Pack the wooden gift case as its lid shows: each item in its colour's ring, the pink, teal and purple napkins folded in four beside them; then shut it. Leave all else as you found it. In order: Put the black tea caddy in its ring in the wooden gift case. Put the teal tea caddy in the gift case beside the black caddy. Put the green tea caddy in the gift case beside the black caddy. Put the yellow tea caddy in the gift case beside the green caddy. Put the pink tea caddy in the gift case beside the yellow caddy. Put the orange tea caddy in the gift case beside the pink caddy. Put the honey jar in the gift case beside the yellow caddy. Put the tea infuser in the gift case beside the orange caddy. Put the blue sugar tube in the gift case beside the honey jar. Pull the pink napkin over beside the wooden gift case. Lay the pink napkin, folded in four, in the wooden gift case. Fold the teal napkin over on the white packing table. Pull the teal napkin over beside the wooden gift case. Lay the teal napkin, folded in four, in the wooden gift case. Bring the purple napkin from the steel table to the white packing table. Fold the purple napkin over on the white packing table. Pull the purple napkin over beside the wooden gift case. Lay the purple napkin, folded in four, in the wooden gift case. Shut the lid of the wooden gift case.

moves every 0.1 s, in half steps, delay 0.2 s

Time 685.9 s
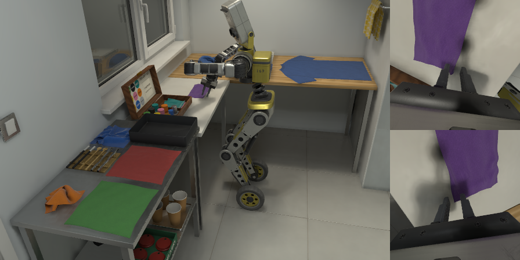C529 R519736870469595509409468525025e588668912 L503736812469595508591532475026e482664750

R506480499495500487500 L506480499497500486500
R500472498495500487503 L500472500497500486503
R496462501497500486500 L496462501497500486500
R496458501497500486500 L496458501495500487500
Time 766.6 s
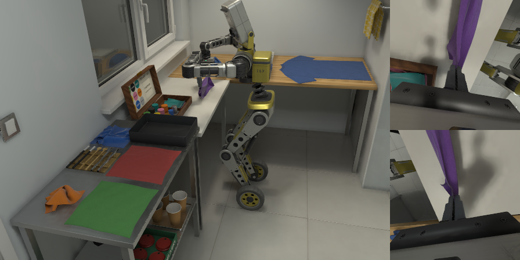C529 R509716863510600497404510526002e561660909 L493716803509600497596491474002e480662733

R463530510498500490500e464508487 L461530510498500490500
R461528510498500490500 L459528511498500490500
R460528513498500490500 L459528511498500490500
R460528513496500491500 L461528510498500490500
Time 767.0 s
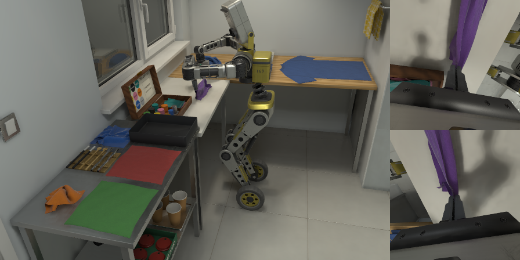C529 R501723865517598496405517526002e553662906 L485723806516599495595483474002e480666736

R461526510496500491500 L461528510498498490500
R463524510498500492500 L461526510498498492500
R463524510498500492500 L465522510498500492500
R467522509499500494500 L469520509498500492500
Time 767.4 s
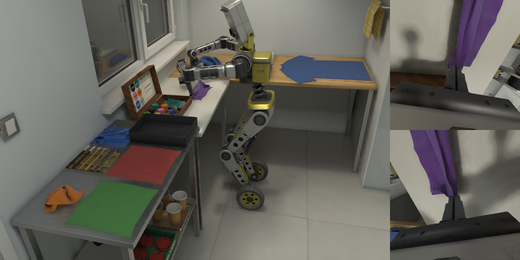C529 R493729868524597493407525525002e544665902 L476729808524597494594475475002e481671742

R473520508499500494500 L473520508497500495500
R477518507499500494500 L477518507497500495500
R479518505499500494500 L479518507499500494500
R480518504499500496500 L480518504499500496500
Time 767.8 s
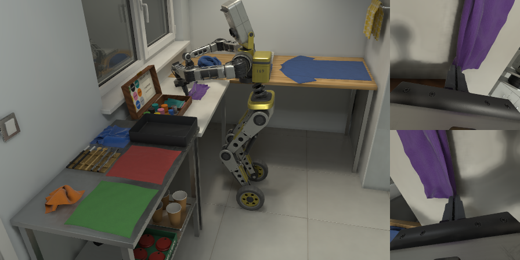C529 R486733870530595492408531525002e537668897 L470733810529595492592470476002e482673748

R482516504499500496500 L482516504499500496500
R485510505 L483512506
R485508505500500498524 L485508505500500498524
R487504505 L486502503
